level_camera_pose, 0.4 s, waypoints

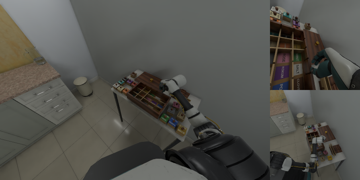R 234 580 531, -2 100 2, -24 -2 97, 13, tips 15 33 124, 24 61 125, 6 61 125, -10 40 66, -21 39 60. Base. Camera 699, 0 74 68, 100 0 0
R559645383498600502476498597013t500500500i500500500m500500500r500500500l500500500 B500500500

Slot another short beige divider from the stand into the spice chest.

R582646384500600501523499597013t500499500m500501500l500500499
